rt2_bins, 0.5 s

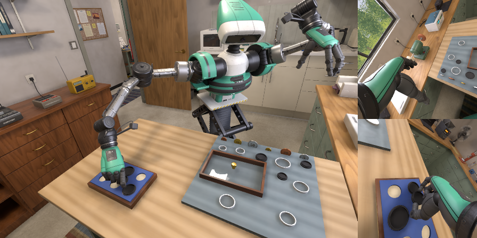R 376 -715 48, 0 0 -100, 100 -4 0, 23, tips 17 21 107, 17 72 108, 7 45 65, -10 42 58, -22 41 53. L 493 27 363, 0 0 -100, -100 0 0, 96, tips 15 12 123, 21 -106 124, 4 -106 125, -13 -107 122, -28 -104 102. Base. Camera 905 -671 564, -81 31 -49, 39 92 -8

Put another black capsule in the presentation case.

0 116 109 120 128 128 128 236 128 126 128 128 130 129 128 128 128 128 128 127 128 128 128 128 128 128 128 128 128 0 128 128 128 128 128 128 128 128 128 128 128 128 128 128 128 128 128 128
